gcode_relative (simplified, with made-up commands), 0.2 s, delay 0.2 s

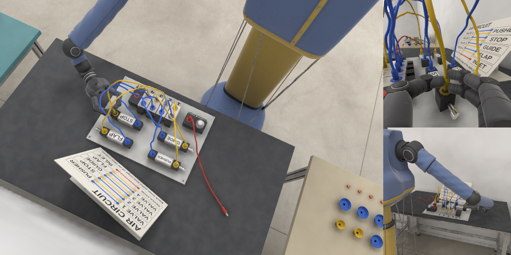R 710 -479 83, 35 92 -16, 93 -36 -1, 3, tips 0 -15 158, 15 7 162, -15 13 160. Base. Camera 977 -19 1251, -33 -9 -94, -53 84 10

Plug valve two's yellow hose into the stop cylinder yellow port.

G91 G1 X-0.2 Y0.9 Z-0.9 A-1.9 B1.0 C-0.1 S0.0
